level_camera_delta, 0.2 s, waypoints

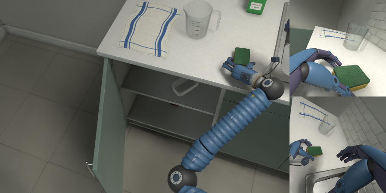R 503 816 735, 0 100 0, -41 0 91, 116, tips 15 -27 139, 23 111 142, 6 111 142, -11 111 137. L 355 1039 822, 19 53 83, 97 0 -23, 80, tips 15 8 144, 24 -87 142, 6 -87 142, -9 -31 70. Camera 1449, -5 84 54, 100 6 0

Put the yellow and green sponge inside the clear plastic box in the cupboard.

R500500500500500500500 L500500500500500500488t500492499i500508500m500508500r500500500
